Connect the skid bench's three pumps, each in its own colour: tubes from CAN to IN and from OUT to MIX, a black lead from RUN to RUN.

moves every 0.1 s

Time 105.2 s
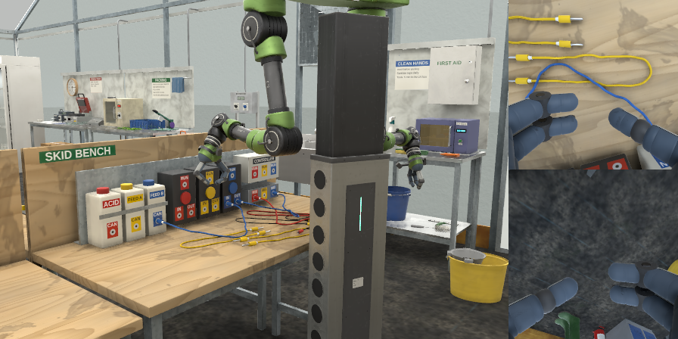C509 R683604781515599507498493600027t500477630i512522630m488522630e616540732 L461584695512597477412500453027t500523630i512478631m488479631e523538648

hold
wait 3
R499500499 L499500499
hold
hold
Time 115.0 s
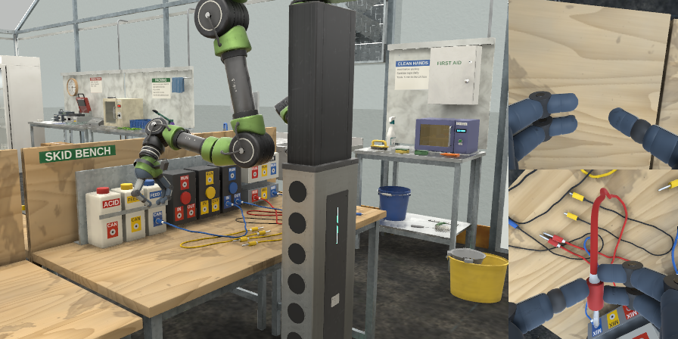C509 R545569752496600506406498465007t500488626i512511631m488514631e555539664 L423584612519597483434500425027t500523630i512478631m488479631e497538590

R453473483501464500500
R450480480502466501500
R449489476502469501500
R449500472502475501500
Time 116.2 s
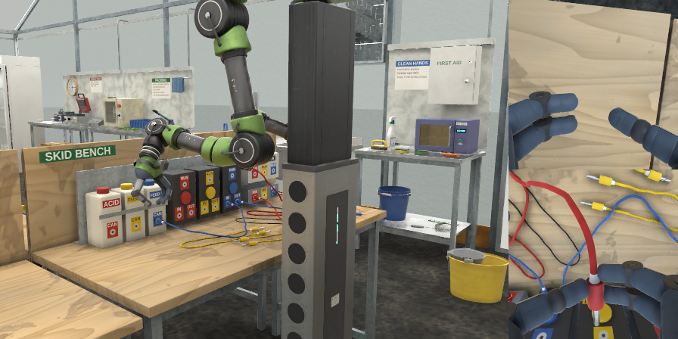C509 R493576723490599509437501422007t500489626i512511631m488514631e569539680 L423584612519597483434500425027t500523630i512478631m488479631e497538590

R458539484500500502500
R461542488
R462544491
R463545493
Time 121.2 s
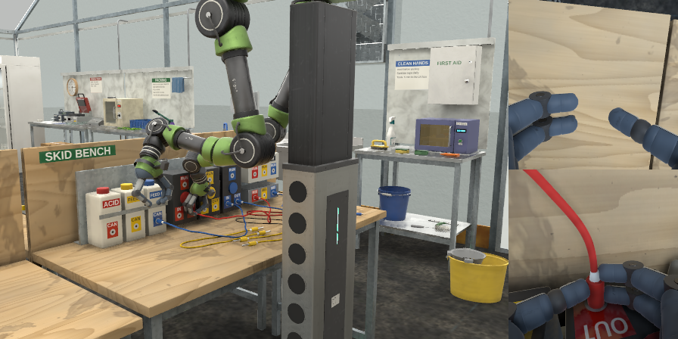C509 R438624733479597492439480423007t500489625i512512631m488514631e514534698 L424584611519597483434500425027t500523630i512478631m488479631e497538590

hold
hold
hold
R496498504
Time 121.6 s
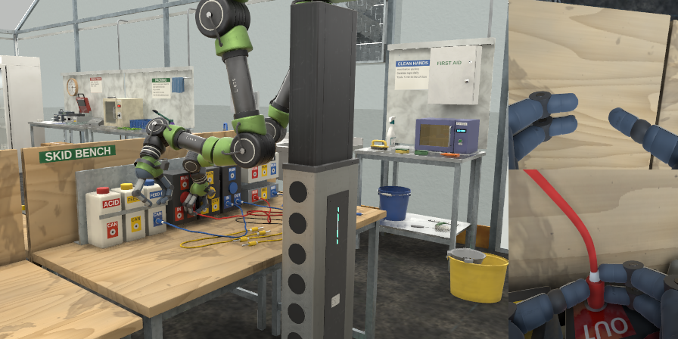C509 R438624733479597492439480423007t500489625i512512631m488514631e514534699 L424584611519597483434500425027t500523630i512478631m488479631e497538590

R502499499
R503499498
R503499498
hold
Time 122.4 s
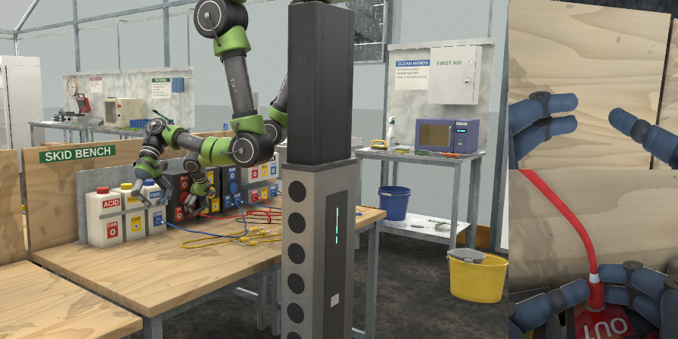C509 R439624733478597492439480424007t500489626i512512631m488514632e516535698 L423585612519597483434500425027t500523630i512478631m488479631e498538590

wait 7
Ri500488492
Rt500509495i500490494m500488493
Rt500501500i500498497m500496496
Rt500491503i500507499m500505498
Rt500489504i500510500m500507499
Rt500488504i500510500m500507500
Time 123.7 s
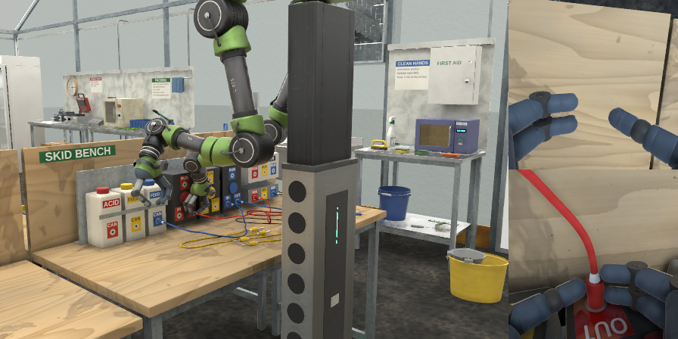C509 R439624733478597492439480424017t500483628i512516630m488518630e517535698 L423585612519597483434500425027t500523630i512478631m488479631e498538590

Rt500493502i500506501
Rt500498500i500502500m500502500
hold
hold
hold
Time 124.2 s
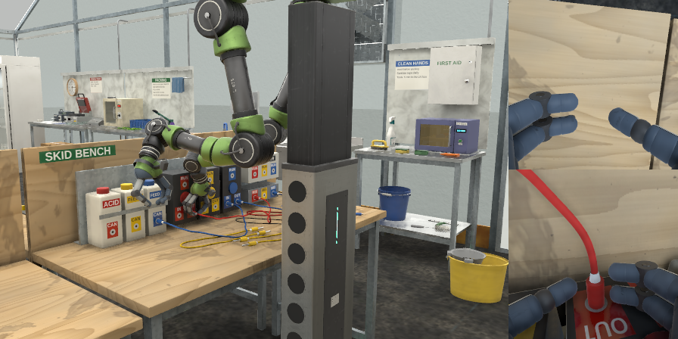C509 R439624733478597492439480424028t500477629i512522631m488522630e516535698 L423585612519597483434500425027t500523630i512478631m488479631e498538590

R505494497
R512487492
R523475487500501501500
R535465484501503501500
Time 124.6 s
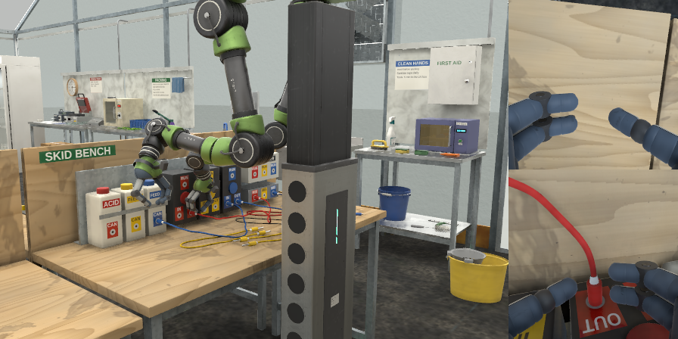C509 R443618730478597492438480424028t500477629i512522631m488522630e522537695 L423585612520597483434500425027t500523630i512478631m488479631e498538590

R545460487501509502500
R552461492501518503500
R556467499500527504500
R558473505500533504500
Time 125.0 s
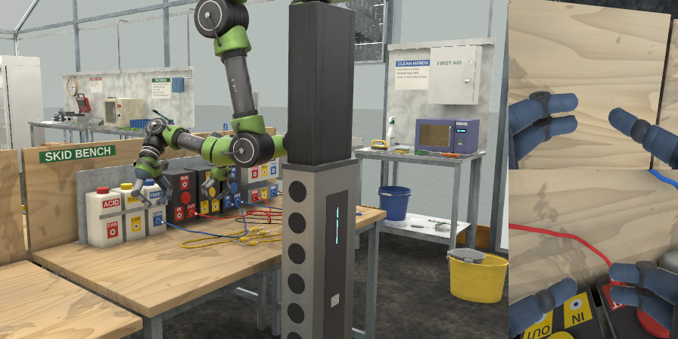C509 R461605728473596499423478440028t500477629i512522631m488522630e541541689 L423584612519597483434500425027t500523630i512478631m488479631e498538590

R558481510500536504500
R555488513500537504500
R552494514501537504500
R549497515501537504500
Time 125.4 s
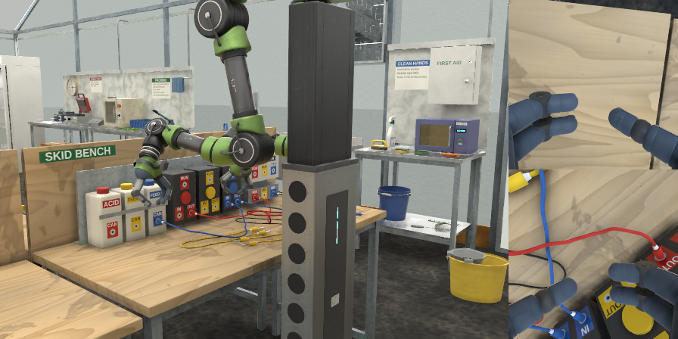C509 R480601733470595513406473479028t500477629i512522631m488522630e555541683 L423585612519597483434500425027t500523630i512478631m488479631e497538590

R547499516501536504500
R546500516500536504500
R544500516501537504500
R544500516501537504500
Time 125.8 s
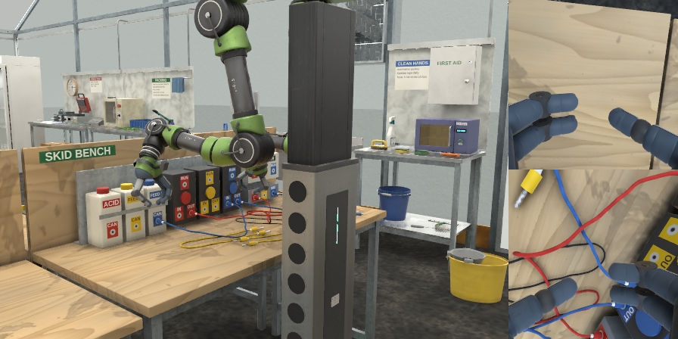C509 R496601739474593526408468522028t500477629i512522631m488522630e562540676 L423584612519597483434500425027t500523630i512478631m488479631e497538590

R543500516501537504500
R542500515501536504500
R542500515501537503500
R542499516500537502500
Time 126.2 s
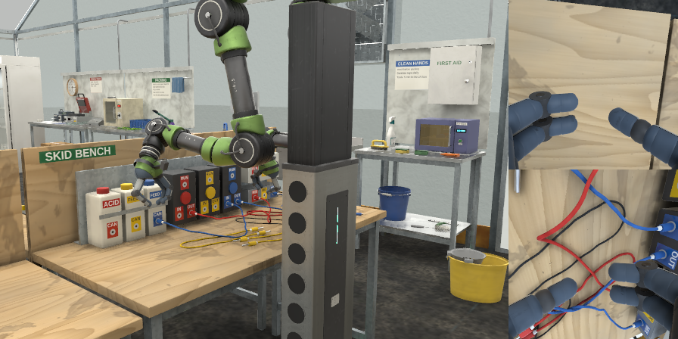C509 R512601745484592537429463560028t500477629i512522631m488522630e563539670 L423584612519597483434500425027t500523630i512478631m488479631e497538590

R543500517500537502500
R544500517500537502500
R546500518500537502500
R548500518500537502500
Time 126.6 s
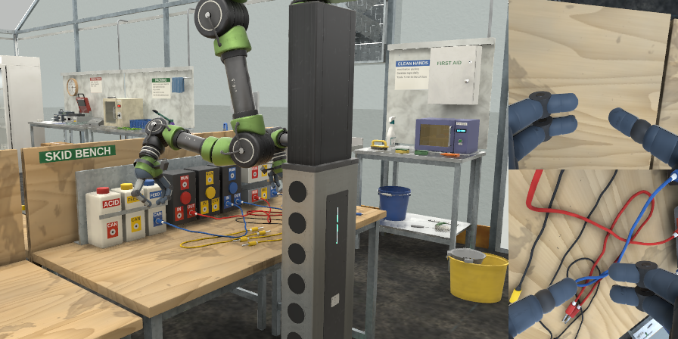C509 R528601752499592540464462585028t500477629i512522631m488522630e559539666 L423584612519597483434500425027t500523630i512478631m488479631e497538590

R550500520500536502500
R553502521500536501500
R555507522500535501500
R556515521500533500500
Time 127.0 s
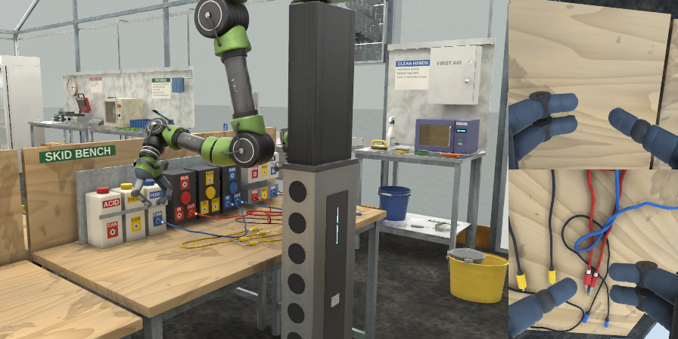C509 R547602759514592537504462593028t500477629i512522631m488522630e552540669 L423584612519597483434500425027t500523630i512478631m488479631e497538590

R553523519497526500500
R547528517493517500500
R539528514490509500500
R531525511489504501500
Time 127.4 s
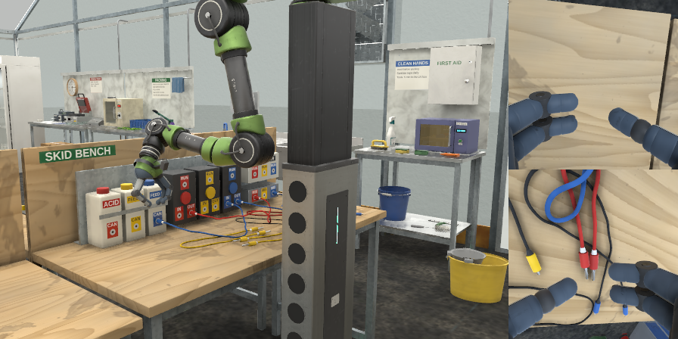C509 R563612765520595525524470593028t500477629i512522631m488522630e548541681 L423584612519597483434500425027t500523630i512478631m488479631e497538590

R521517507491501501500
R511508503
R504502500
hold
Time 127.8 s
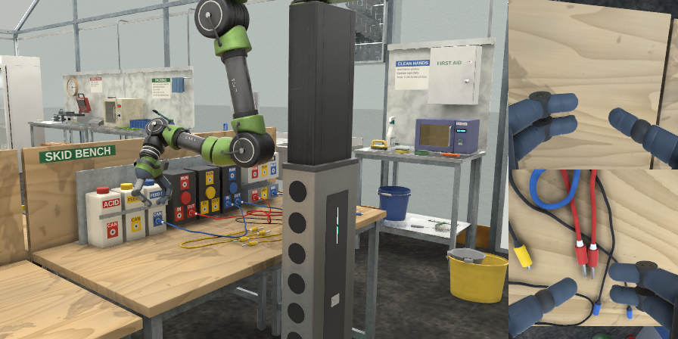C509 R567616766520596519524476594028t500477629i512522631m488522630e549541688 L423584612519597483434500425027t500523630i512478631m488479631e497538590

hold
hold
hold
hold
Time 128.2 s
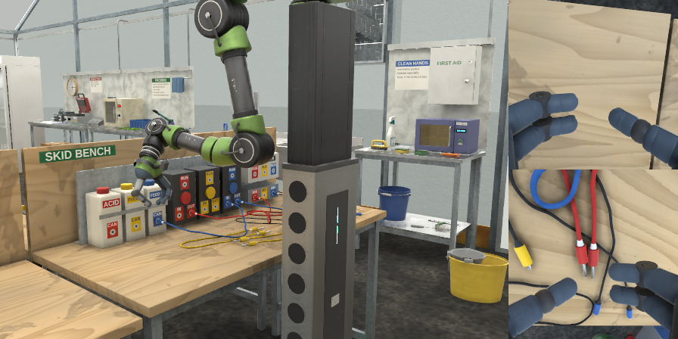C509 R567615766520596519524476594028t500477629i512522631m488522630e549541688 L423584612519597483434500425027t500523630i512478631m488479631e497538590

R500500500
hold
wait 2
R500499500
R500500502 B499501500
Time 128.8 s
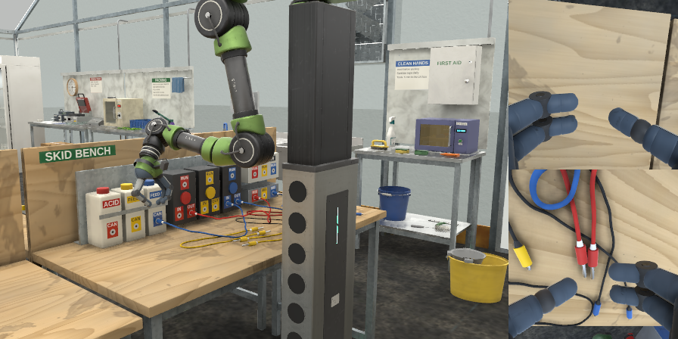C509 R567616767520596519524476594028t500477629i512522631m488522630e549541688 L423584612519597483434500425027t500523630i512478631m488479631e497538590

R500500504 B498503500
R500499506 B496505500
R500499507 B495506500
R501499508 B494507500
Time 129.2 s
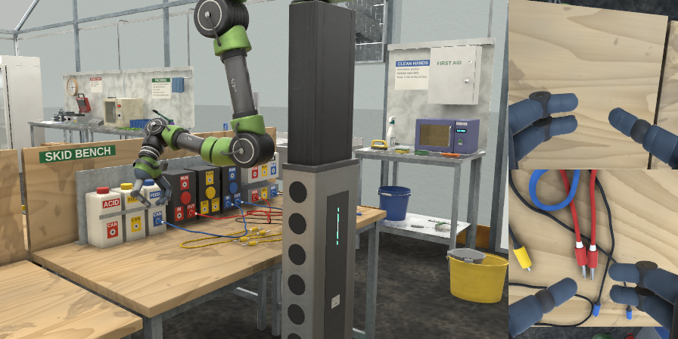C509 R567616766520596519524476594028t500477629i512522631m488522630e549541688 L423584609519597483434500425027t500523630i512478631m488479631e497538588

R501499510 B493509500
R501499513 B492510500
R500499514 B492510500
R501499516 B491511500
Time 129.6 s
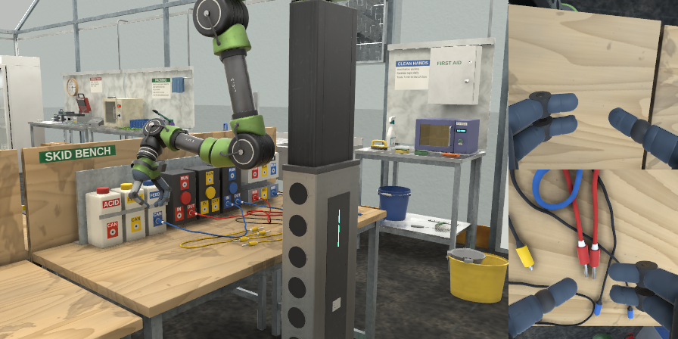C509 R567616766520596519524476594028t500477629i512522631m488522630e549541688 L423584604519597483434500425027t500523630i512478631m488479631e497538583

R501499518 B490512500
R501499518 B490513500
R501499518 B490513500
R501499518 B490513500
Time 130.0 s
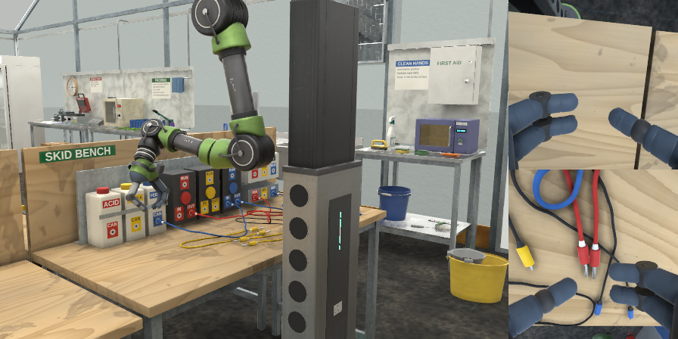C509 R567616766520596519524476594028t500477629i512522631m488522630e550540688 L423584597519597483434500425027t500523630i512478631m488479631e497538576

R500499518 B490512500
R501499518 B490512500
R501500518 B490512500
R501499517 B491512500
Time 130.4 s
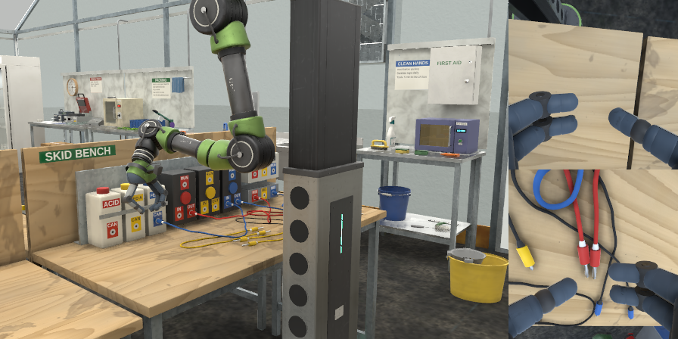C509 R567616766520596519524476594028t500477629i512522631m488522630e550539688 L422584590519597483434500425027t500523630i512478631m488479631e497538569

R501499515 B492511500
R500499514 B492509500
R501499513 B493508501
R501500511 B494507501
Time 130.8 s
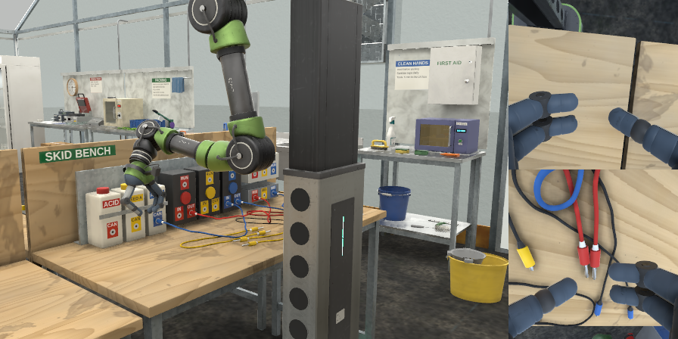C509 R566616766520596519524476594028t500477629i512522631m488522630e551537688 L422584585519597483434500425027t500523630i512478631m488479631e496538564

R501500509 B495507500
R500500507 B496505499
R500499505 B497503500
B499502500
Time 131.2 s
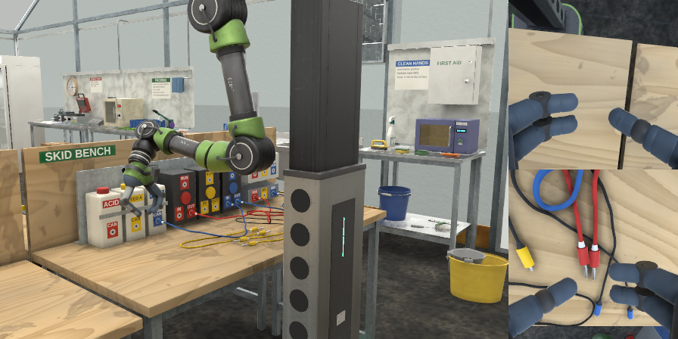C509 R567616766520596519524476594028t500477629i512522631m488522630e551536689 L422584582519597483434500425027t500523630i512478631m488479631e496538561

hold
hold
hold
R501499499
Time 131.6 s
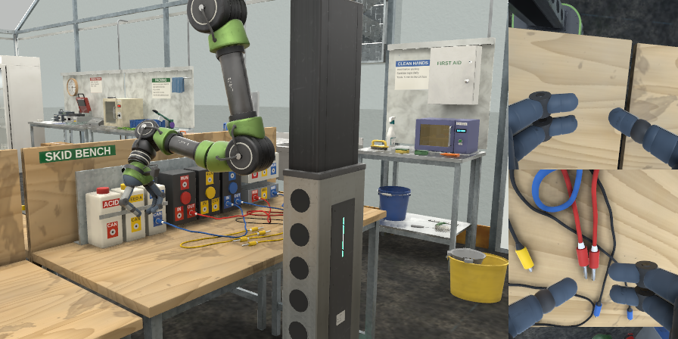C509 R566616766520596519524476594028t500477629i512522631m488522630e551536689 L422584583519597483434500425027t500523630i512478631m488479631e496538561

hold
hold
R492499499
R483500500
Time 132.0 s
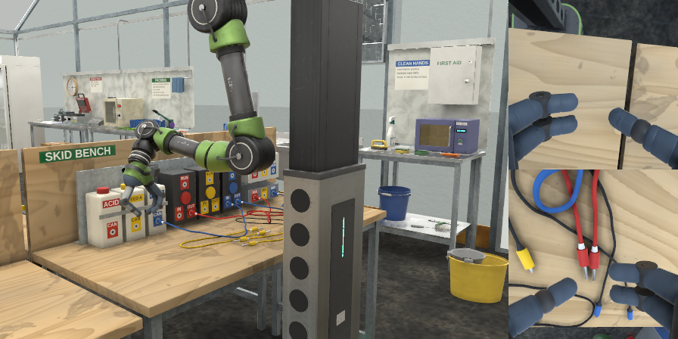C509 R565616766520596519524476594028t500477629i512522631m488522630e551536689 L422584582519597483434500425027t500523630i512478631m488479631e496538561

R475506500501499501500
R475514500
R482525499
R492532499
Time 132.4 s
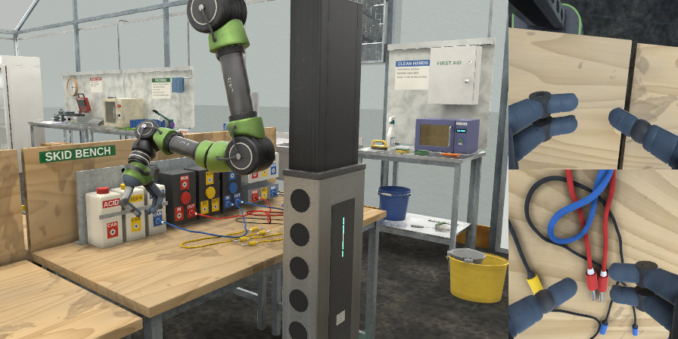C509 R557622767519596520523476594028t500477629i512522631m488522630e549536690 L422585582519597483434500425027t500523630i512478631m488479631e496538561

R498533499500500501500
R500528499
R500520499
R500512499501500501500
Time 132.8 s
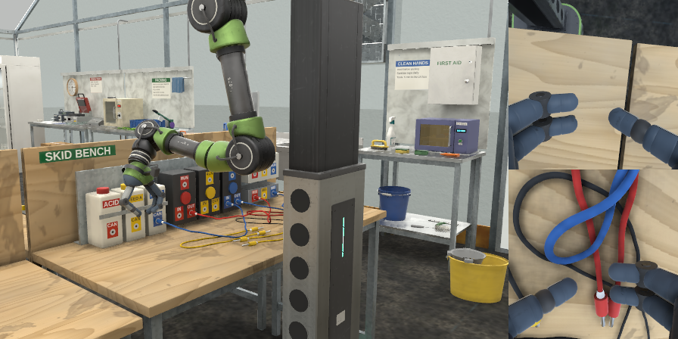C509 R557632767518596520524476594028t500477629i512522631m488522630e549533695 L422584583519597483434500425027t500523630i512478631m488479631e496538561

hold
R501501499
R501501501
R502502503
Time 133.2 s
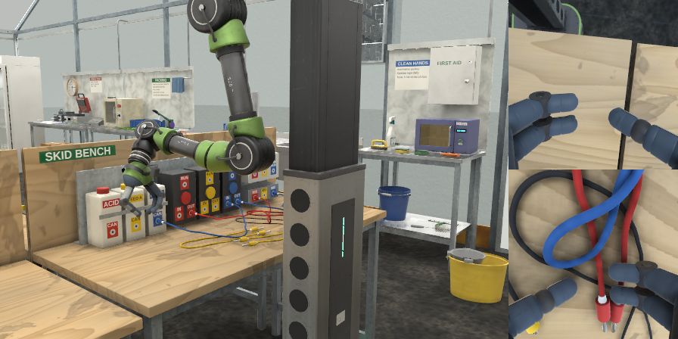C509 R557633767518596521524476594028t500477629i512522631m488522630e549533696 L422584582519597483434500425027t500523630i512478631m488479631e496538561

R502502506
R504502506
R507501503
R510500500
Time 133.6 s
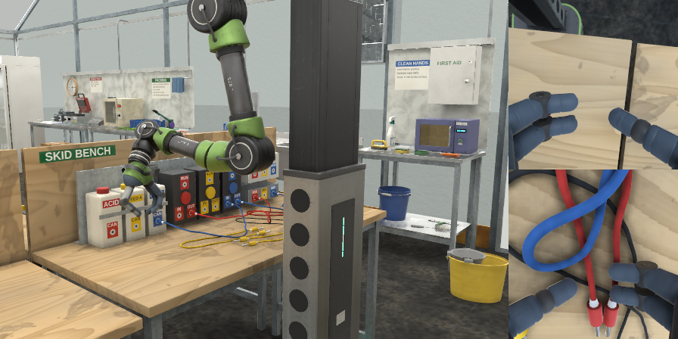C509 R559634769518596521524476594028t500477629i512522631m488522630e549531700 L422584583519597483434500425027t500523630i512478631m488479631e496538561

R512499496
R513499495t500500501
R513499495
R513499495
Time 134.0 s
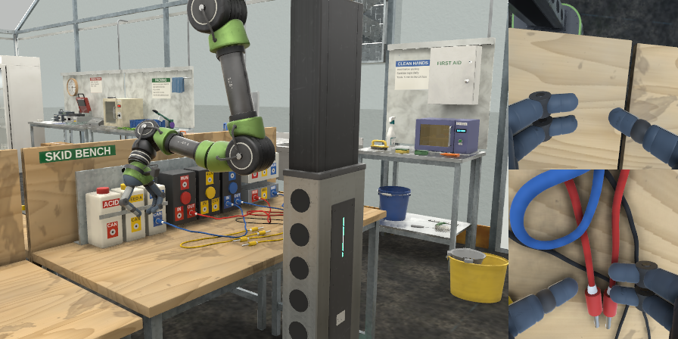C509 R563634768517596521524476594027t500478629i512522630m488522630e551532699 L422584582519597483434500425027t500523630i512478631m488479631e496538561

R512499495
R512499495
hold
hold
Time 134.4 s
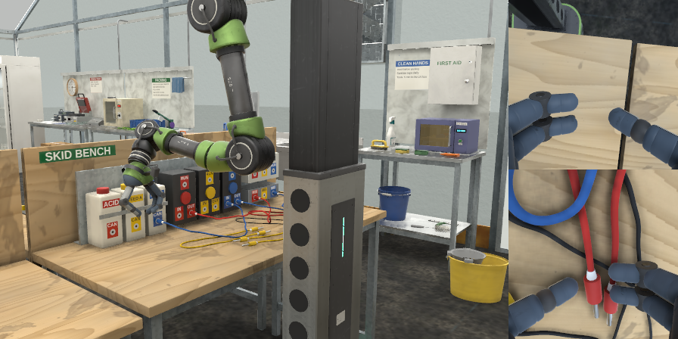C509 R567634767517596521524476594027t500478630i512522630m488522630e552532698 L422584583519597483434500425027t500523630i512478631m488479631e496538561

hold
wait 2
Rt500499500
R501499498
hold
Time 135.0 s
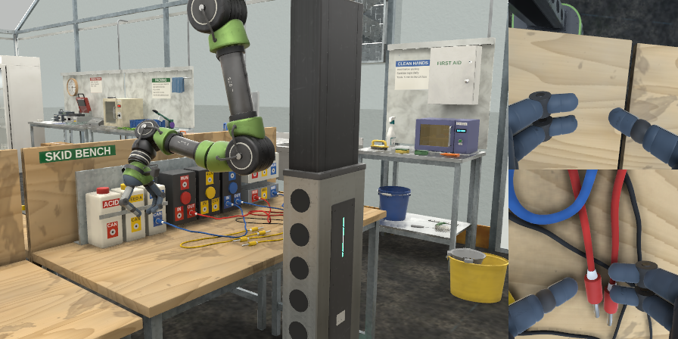C509 R567634767518596521524476594028t500477630i512522630m488522630e552532697 L422584583519597483434500425027t500523630i512478631m488479631e496538561

hold
R500499498
hold
hold
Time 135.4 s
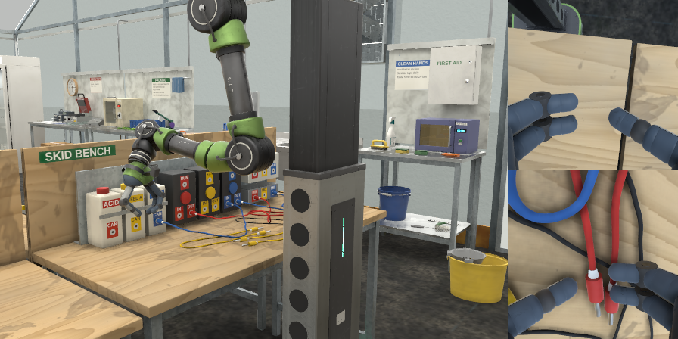C509 R567634766518596521524476594028t500477630i512522630m488522630e552532697 L422584583519597483434500425027t500523630i512478631m488479631e496538561

hold
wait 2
R506500498500499500500
R511500498t500501500
R515500497
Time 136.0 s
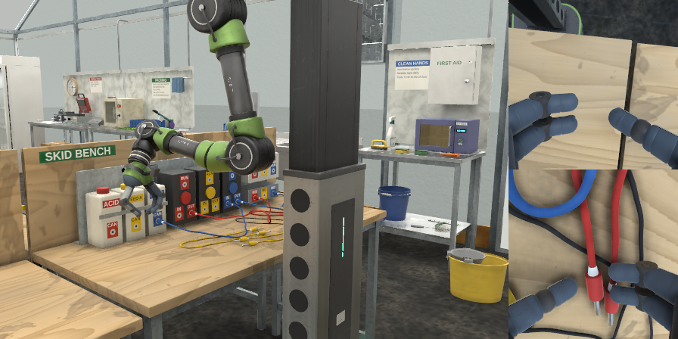C509 R568634766517596521523476594027t500477629i512522630m488522630e553532697 L422584583519597483434500425027t500523630i512478631m488479631e496538561

R515500496
hold
Rt500499500
R495499499
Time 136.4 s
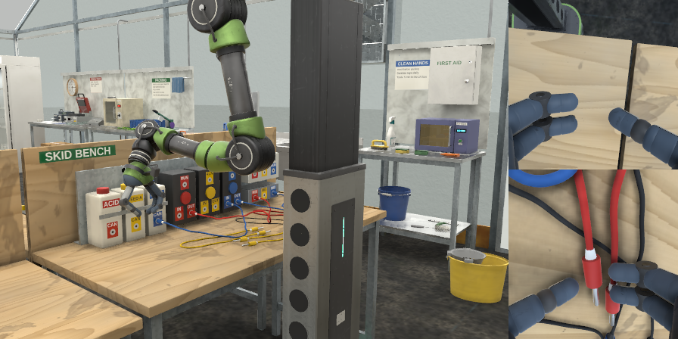C509 R572634765517596521523476594026t500478629i512522630m488522630e554532697 L422584582519597483434500425027t500523630i512478631m488479631e496538561

R488499500
R484499497
R484499493
R488500487
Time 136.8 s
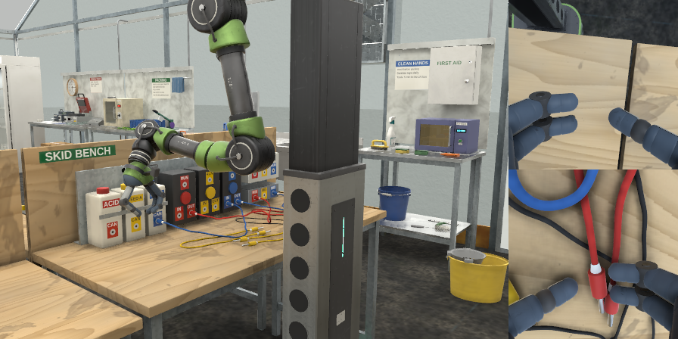C509 R568634765518596520523476594027t500478629i512522630m488522630e552533695 L422584583519597483434500425027t500523630i512478631m488479631e496538561

R491500485
R495500488
Rt500499501
R500500498
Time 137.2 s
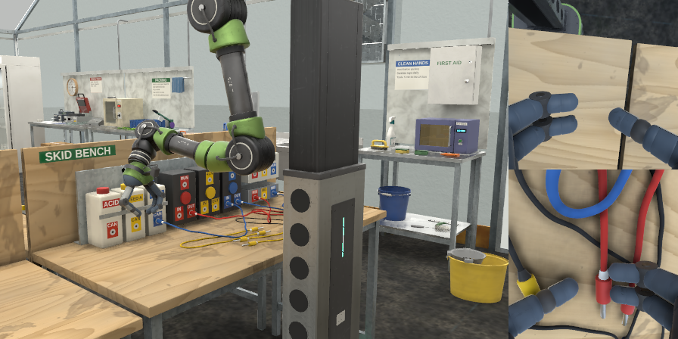C509 R565634761518596521523476594027t500478629i512522630m488522630e551535690 L422584582519597483434500425027t500523630i512478631m488479631e496538561

hold
hold
R501500496t500504500i500495500m500495500
R502501494
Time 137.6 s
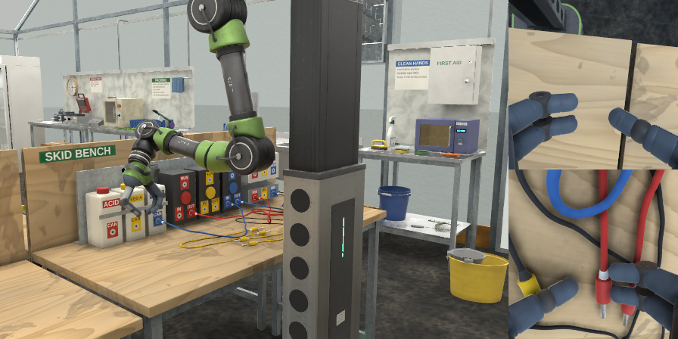C509 R565634761517596520523476594026t500478629i512521630m488522630e551535690 L422584582519597483434500425027t500523630i512478631m488479631e496538561

R502504494t500505500i500495500m500501500
R501506497t500504500i500495500m500503500
R501506498t500504501i500495500
Rt500503501i500501500
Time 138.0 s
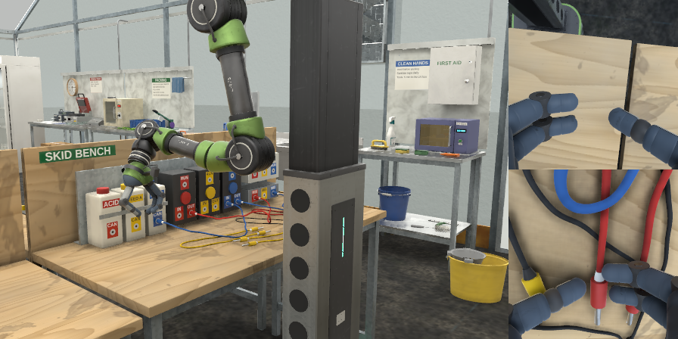C509 R565635760517596521523476594016t500486628i512515630m488522630e551536690 L422584582519597483434500425027t500523630i512478631m488479631e496538561

Rt500503502
Rt500503502
Rt500503502
Rt500498502
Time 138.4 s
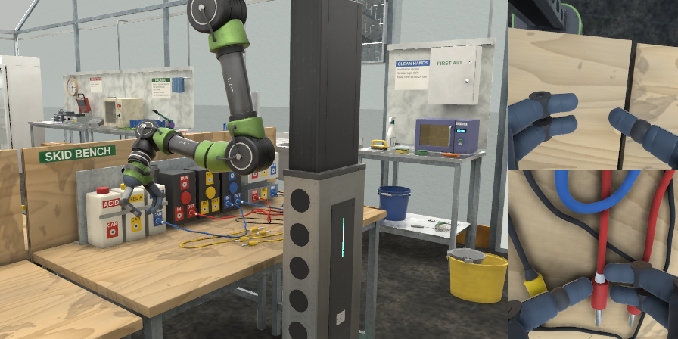C509 R565635759517596520523476594011t500492628i512518630m488522631e551535690 L422585582519597483434500425027t500523630i512478631m488479631e496538561

Rt500503498i500495498m500495498
Rt500508494i500489496m500489496
Rt500513490i500486494m500486494
Rt500512492
